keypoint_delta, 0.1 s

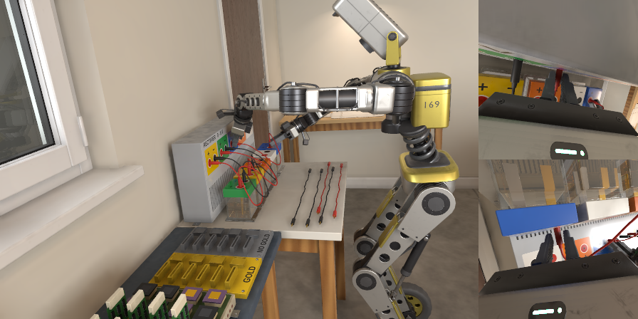R 101 440 1687, -90 42 -13, 14 0 -99, 21. L -56 366 1472, -29 82 49, 26 -42 87, 13. Base. Camera 579, -3 29 96, 99 11 0

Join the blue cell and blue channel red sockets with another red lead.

R501499500500500504501500495 L502500499504496508499504492 B500500500
